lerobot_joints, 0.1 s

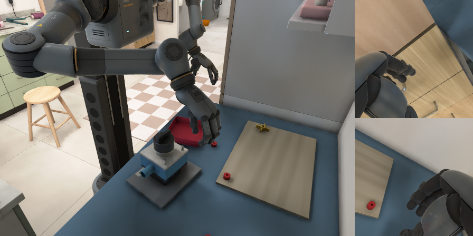R joints 16 77 -27 120 40 -69 67, 562 -362 181, 0 0 -100, 94 -34 0, 31, tips 17 23 124, 26 70 125, 6 71 125, -15 70 121. L joints 15 92 -53 141 -162 52 -97, 345 236 47, 0 0 -100, -100 0 0, 96, tips 17 13 122, 29 -106 123, 6 -107 125, -18 -107 121. Torso joints 767. Camera 728 -861 580, -36 75 -56, 90 44 1
{"right_j1.pos": 15.6, "right_j2.pos": 77.1, "right_j3.pos": -27.4, "right_j4.pos": 119.7, "right_j5.pos": 39.7, "right_j6.pos": -68.6, "right_j7.pos": 67.5, "right_grip.pos": 33, "right_thumb_x.pos": 16.8, "right_thumb_y.pos": 22.6, "right_thumb_z.pos": 123.6, "right_index_x.pos": 25.7, "right_index_y.pos": 70.4, "right_index_z.pos": 124.9, "right_middle_x.pos": 5.6, "right_middle_y.pos": 70.7, "right_middle_z.pos": 124.7, "right_ring_x.pos": -14.7, "right_ring_y.pos": 70.3, "right_ring_z.pos": 120.9, "left_j1.pos": 14.9, "left_j2.pos": 92.4, "left_j3.pos": -52.5, "left_j4.pos": 141.1, "left_j5.pos": -161.6, "left_j6.pos": 52.5, "left_j7.pos": -96.6, "left_grip.pos": 100, "left_thumb_x.pos": 16.9, "left_thumb_y.pos": 12.6, "left_thumb_z.pos": 122.0, "left_index_x.pos": 29.1, "left_index_y.pos": -106.0, "left_index_z.pos": 123.5, "left_middle_x.pos": 5.6, "left_middle_y.pos": -106.9, "left_middle_z.pos": 124.6, "left_ring_x.pos": -18.0, "left_ring_y.pos": -107.0, "left_ring_z.pos": 121.0, "t1.pos": 767.0}

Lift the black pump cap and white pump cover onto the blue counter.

{"right_j1.pos": -1.0, "right_j2.pos": 89.8, "right_j3.pos": -13.3, "right_j4.pos": 127.2, "right_j5.pos": 47.1, "right_j6.pos": -59.2, "right_j7.pos": 65.5, "right_grip.pos": 33, "right_thumb_x.pos": 17.0, "right_thumb_y.pos": 22.7, "right_thumb_z.pos": 123.6, "right_index_x.pos": 25.6, "right_index_y.pos": 70.9, "right_index_z.pos": 124.9, "right_middle_x.pos": 5.6, "right_middle_y.pos": 70.7, "right_middle_z.pos": 124.7, "right_ring_x.pos": -14.7, "right_ring_y.pos": 70.4, "right_ring_z.pos": 120.9, "left_j1.pos": 14.8, "left_j2.pos": 92.4, "left_j3.pos": -52.5, "left_j4.pos": 141.0, "left_j5.pos": -161.6, "left_j6.pos": 52.4, "left_j7.pos": -96.6, "left_grip.pos": 100, "left_thumb_x.pos": 16.8, "left_thumb_y.pos": 12.6, "left_thumb_z.pos": 122.0, "left_index_x.pos": 29.1, "left_index_y.pos": -105.9, "left_index_z.pos": 123.5, "left_middle_x.pos": 5.6, "left_middle_y.pos": -106.9, "left_middle_z.pos": 124.6, "left_ring_x.pos": -18.0, "left_ring_y.pos": -107.0, "left_ring_z.pos": 121.0, "t1.pos": 767.1}
